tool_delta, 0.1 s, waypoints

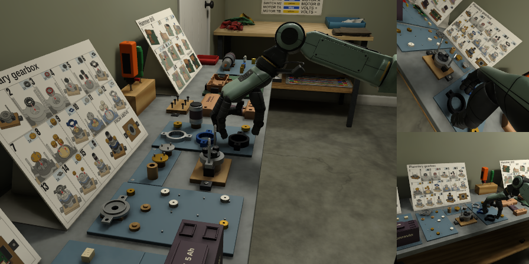R 107 397 880, 0 100 0, -99 0 -13, 65, tips 20 14 149, 31 98 150, 8 97 150, -13 48 79. Camera 437, 0 42 91, 100 0 0

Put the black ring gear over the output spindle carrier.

R500500507499500499501t500499499i500500500m500499500r500500500
